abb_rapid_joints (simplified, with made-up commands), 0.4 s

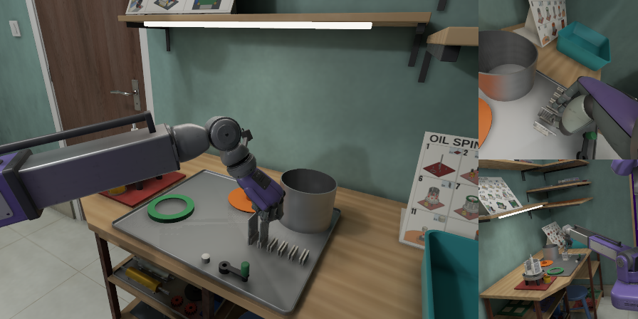R joints 34 100 223 -13 -71 55, 705 -454 99, 23 18 -95, 15 -98 -15, 11, tips 14 34 122, 21 60 122, 4 60 123, -9 31 78, -18 32 70. Torso joints 483. Base. Camera 193 -738 484, 75 53 -39, 59 -81 3
MoveAbsJ [33.7,99.9,222.8,-13.0,-71.2,54.5], v10, fine, tool0;
g_MoveTo 11.2;
Set_thumb [13.6,34.1,122.1];
Set_index [21.1,60.4,122.4];
Set_middle [4.1,60.2,122.9];
Set_ring [-8.6,31.1,78.4];
Set_little [-18.4,31.8,70.4];
Set_torso [482.6];
Set_base [0.0,0.0,0.0];

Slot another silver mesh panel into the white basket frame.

MoveAbsJ [33.5,98.0,223.6,-13.0,-69.5,55.7], v60, fine, tool0;
g_MoveTo 11.3;
Set_thumb [13.7,33.9,122.1];
Set_index [21.1,60.3,122.8];
Set_middle [3.8,60.8,122.9];
Set_ring [-8.7,31.5,78.7];
Set_little [-18.1,32.0,70.8];
Set_base [0.0,0.2,0.0];
